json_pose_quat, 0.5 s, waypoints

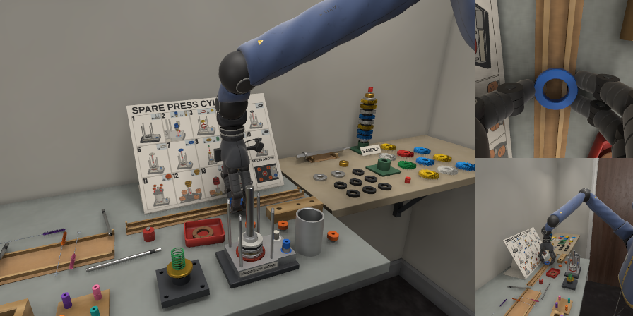R 742 35 823, 0 -1 -100, -100 5 0, 40, tips 0 -32 176, 15 32 178, -15 30 178. Base. Camera 56 308 1234, 86 -36 -36, -39 -92 -2
{"arm": {"position": [0.742, 0.035, 0.823], "rotation": [0.003, 0.690, -0.724, 0.002], "gripper": 0.040, "thumb": [0.000, -0.032, 0.176], "index": [0.015, 0.032, 0.178], "middle": [-0.015, 0.030, 0.178]}, "base": [0.000, 0.000, 0.000]}

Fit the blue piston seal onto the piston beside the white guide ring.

{"arm": {"position": [0.712, 0.043, 0.933], "gripper": 0.025, "thumb": [0.000, -0.020, 0.173], "index": [0.015, 0.021, 0.176], "middle": [-0.015, 0.021, 0.176]}}
